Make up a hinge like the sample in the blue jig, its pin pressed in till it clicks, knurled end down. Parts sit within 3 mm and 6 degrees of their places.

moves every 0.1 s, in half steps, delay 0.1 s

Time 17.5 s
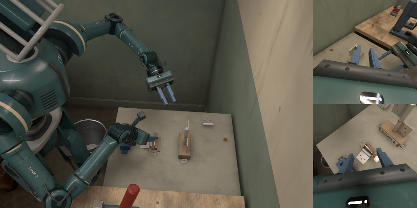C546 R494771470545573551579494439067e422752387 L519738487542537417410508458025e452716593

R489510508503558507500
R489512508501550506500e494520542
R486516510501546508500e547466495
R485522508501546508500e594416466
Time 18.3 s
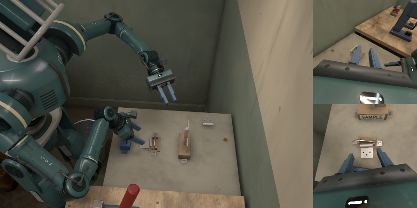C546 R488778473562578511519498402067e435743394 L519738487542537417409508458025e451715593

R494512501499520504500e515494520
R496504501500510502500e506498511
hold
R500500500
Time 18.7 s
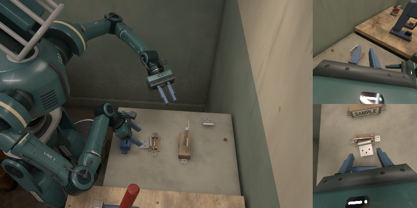C546 R487780473561579503507499400067e439741398 L519738487541537417409508458025e451715593

hold
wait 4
R512518500500502500500e504496503
R524536500e509492505
R528542500498502498500e509490507
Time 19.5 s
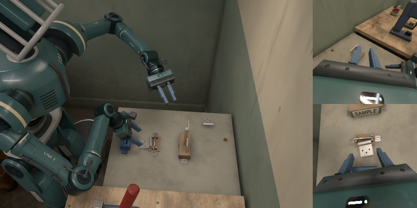C546 R488782473561579503506499400067e439741398 L519738487542537417409508458025e451715593

R522536499e507492507
R516528500e505496507
R512520500e503498505
R506510501
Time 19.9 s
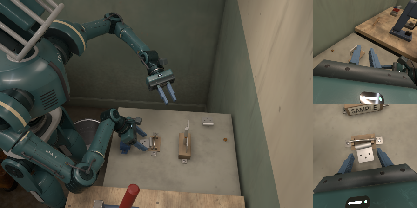C546 R493789473562578502505498400067e441739400 L519738487542537417409508458025e451715593

hold
hold
R500500500500500500460
R500500500500500500460
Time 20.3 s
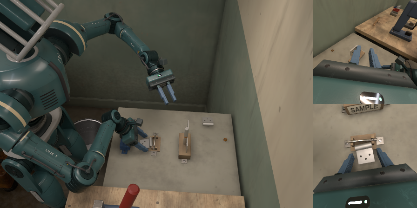C546 R493791473562578502505498400067e441739400 L519738487542537417409508458025e451715593

R500500500500500500460
R500500500500500500460
R500500500500500500460
R500500500500500500490
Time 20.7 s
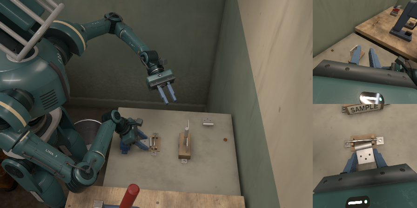C546 R493791473562578502505498400047e441739400 L519738487541537417409508458025e451715593

R500500500500500500490
R500500500500500500490
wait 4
R496480501e512482498 L495474495502502502507
R490458501500498500500e526460492 L487446490501506506500
R486442496498484502500 L482420487503508509500
R485440490493466503500 L478406485502510512500
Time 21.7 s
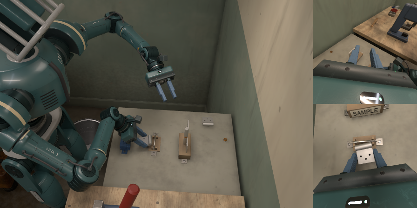C546 R492785474562578503507498400047e443735399 L517730486538538416408506461032e452714593

R490450482491450503500 L471400479504510515500
R493466477492442501500 L465402475506514517500
R496472473490438497500 L451420464506520525500
R496472471491438491500 L438448454507524531500
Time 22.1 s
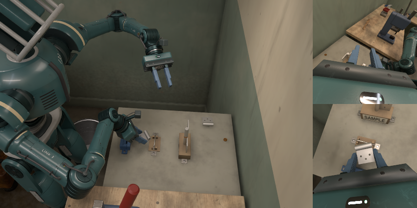C546 R490776470557580521543493410047e445725387 L511710481526545414405496469032e458710590

R498472471490440482500 L436510456507524531500e535504467
R498472473491444476500 L445566463506522527500
R498470473490446470500 L457598473505516521500
R498470471489448466500 L467604479504512517500
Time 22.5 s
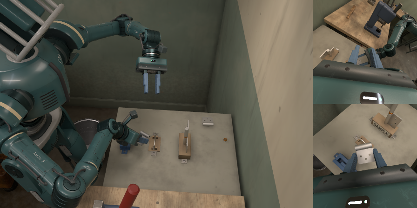C546 R490770464554574539575479437047e440714373 L498715472501552415404476485032e466711583

R500470472486452461500 L474598482502510512500
R500470472484456457500 L478592483502510510500
R500472474482460455500e461492462 L482578483503506509500
R500472474481462453500e453514463 L485562480501504506500
